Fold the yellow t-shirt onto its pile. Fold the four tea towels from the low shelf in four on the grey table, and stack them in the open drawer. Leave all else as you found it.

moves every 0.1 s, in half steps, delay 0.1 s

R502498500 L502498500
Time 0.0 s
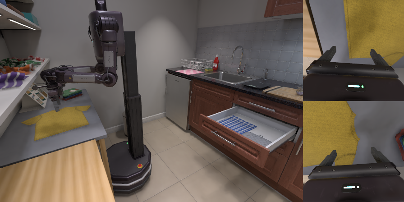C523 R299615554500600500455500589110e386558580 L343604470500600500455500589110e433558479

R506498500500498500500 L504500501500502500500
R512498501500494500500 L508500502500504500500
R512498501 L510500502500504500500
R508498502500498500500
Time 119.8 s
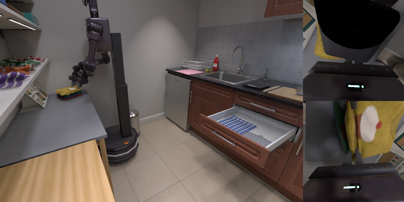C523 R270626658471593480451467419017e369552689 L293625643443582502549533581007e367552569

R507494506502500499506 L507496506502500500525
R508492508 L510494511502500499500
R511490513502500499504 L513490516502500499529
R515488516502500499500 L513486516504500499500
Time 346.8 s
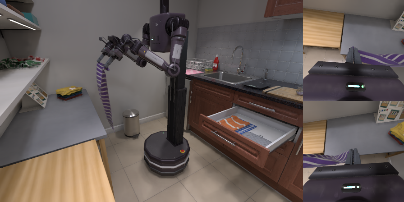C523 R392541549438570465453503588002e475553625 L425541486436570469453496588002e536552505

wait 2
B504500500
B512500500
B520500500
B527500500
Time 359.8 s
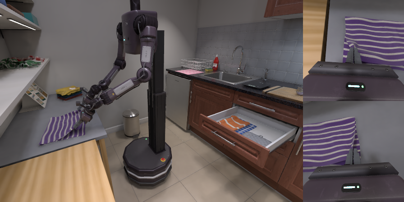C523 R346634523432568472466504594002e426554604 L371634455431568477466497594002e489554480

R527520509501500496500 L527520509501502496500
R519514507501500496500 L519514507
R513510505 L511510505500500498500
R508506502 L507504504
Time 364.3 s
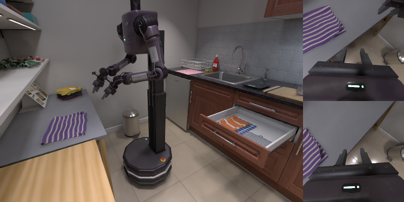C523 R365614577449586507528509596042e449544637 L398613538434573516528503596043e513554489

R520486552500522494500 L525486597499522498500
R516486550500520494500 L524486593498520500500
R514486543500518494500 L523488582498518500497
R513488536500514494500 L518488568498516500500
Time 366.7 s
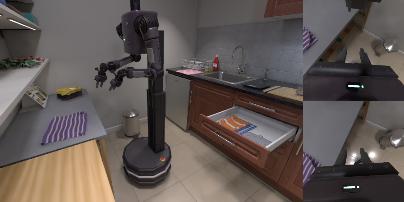C523 R368608594461590517549505587042e457542638 L404608573441575529550506587040e506555502

B513471549
B515467557
B516463563
R500500498 B518460568
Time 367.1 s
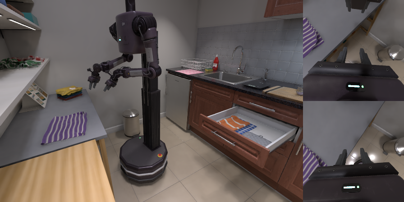C523 R352609585459590511536506593042e435542641 L391608569437575520536506593040e502555514

B520458572
B521456576
B521455577
B521456577
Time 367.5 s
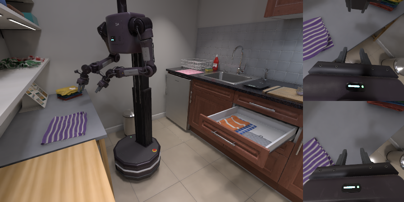C523 R332609566457590501515506599042e400542639 L373608560434575505515506599040e494555531

B520457575
B519458573
B518461568
B517464562
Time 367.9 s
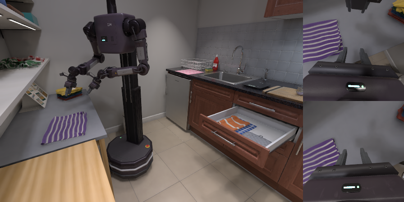C523 R315609542458591491491505599042e365542630 L357608546435575490491506599040e482555546

B514468556
B512472548
L506498501500500500500 B510477539
L505498503 B507482529
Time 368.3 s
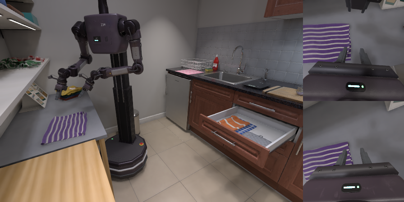C523 R307609522461591484474505596042e340542617 L348608533438575479474505596040e471555555

B504489520
B502495509
hold
L504498501
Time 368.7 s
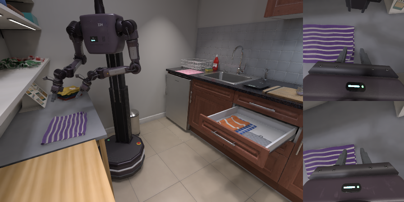C523 R305609514462591482467505594042e332542611 L345608528439575475467505594040e466555558

hold
hold
hold
hold
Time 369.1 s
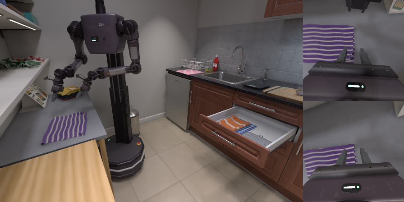C523 R306609514462590482468505594042e332542611 L345608528439575475468505594040e466555558

hold
hold
hold
R501504502 L502504500
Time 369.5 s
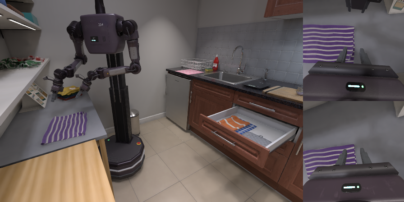C523 R305609514462591482468505594042e332542611 L345608528439575475468505594040e466555558

R501518502e502518500 L502518500e498518500
R502532500e500536500 L502532500e498536500
R502544500e502544499 L501544502e498544500
R502548500e505544497 L501548502e498542500
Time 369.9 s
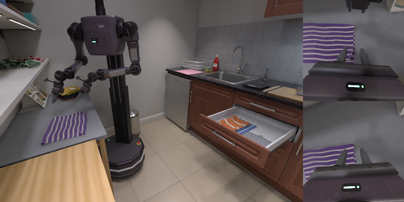C523 R305613514462591482468505594042e333546611 L345613528439575475468505594040e466559558

R504546501e502542499 L502546500e498540500
R504536501e500540500 L502538500e500540500
R501536502e502540500 L501536502e500540500
R501538502e502540500 L503538503e500540500
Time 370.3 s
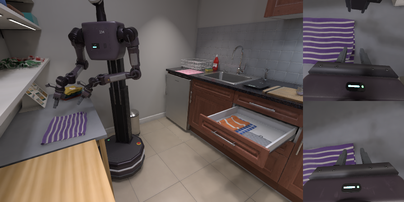C523 R305624514462590482468506594042e333555611 L345623528439575475468505594040e466569558

R501534502e500538502 L502536500e500540500
R502524500e495536503 L502524500e500538500
Re496520501
hold
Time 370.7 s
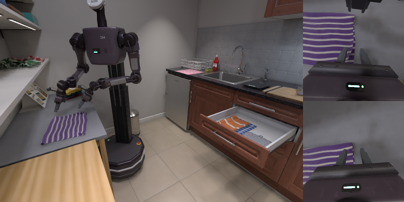C523 R305631514462591482468505594042e333564611 L345631528439575475468505594040e466577558

hold
hold
hold
R506518491500498500497 L503520495500498500500
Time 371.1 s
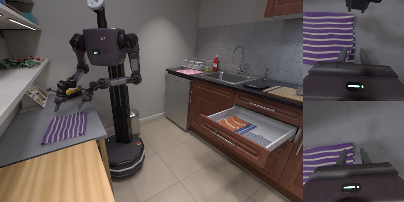C523 R305631514462591482468505594042e332564611 L345631528439575475468505594040e466578558

R511536482500494500500 L507538489500494500500
R514542479500492500500 L507544487500492500500
R511540480500494500500 L505542489502494500500
R509530490 L503530495
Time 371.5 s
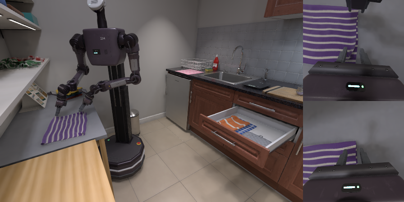C523 R307639510463591480464505593039e334567608 L346639525440576472464505593040e465578558

R504516499 L504516499500498500500
R501510502 L503510503
R502508500 L501510502
R502508500 L502508500
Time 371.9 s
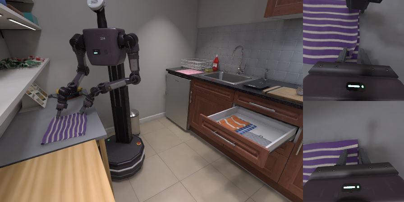C523 R308643510463591480463505593039e335568605 L346643525441576472463505593040e464578558

R502506500500498500495 L502506500500500502494
R502502500 L502504500
R504500499498500500489 L502502499498500500488
L503500497
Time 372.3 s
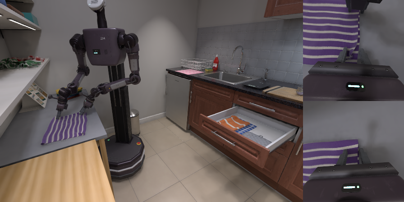C523 R308645509463591480462505592039e335569605 L346644525440575472463505593040e463578558

R503500497498500500486 L503500497497500497483
L502500499
R503500497496500499494 L505500497496500499494
R503500497494500499500 L505500497496500499500
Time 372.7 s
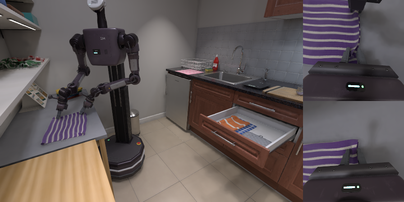C523 R308645508463590478462507592017e336569605 L346644524441575471463507593018e463578557

R502500499496500499494 L503502497496500499494
R503500497494500499500 L503500497494500499500
R503500497492500498497 L503500497493500496496
R505500497491500496500 L503502497491500496500
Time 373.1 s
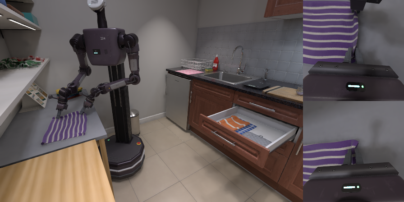C523 R308645508465590474463512592007e339569606 L347644523442575468463511592007e463578557

R502500499491500496495 L503502497491500496500
R503500497 L503502495492500498500
R503500495498500500500 L503502495496498499495
hold
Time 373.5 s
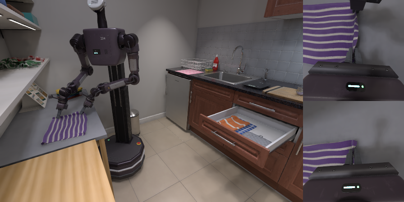C523 R309645507467589470463517591004e343568608 L347644523444574463463517591004e462578556

hold
hold
hold
R503494495 L505498495502500500500
R505488487 L507490487
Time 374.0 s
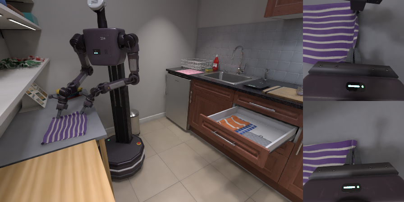C523 R309645507467589470463517591004e343569608 L347644523444574463463518591003e462578556

R507478479501500502500 L509480482502500500500
R510468476503500503500 L510472476504500501500
R511466474504500501500 L511466474
R513468474504500501500 L511466474501500502500
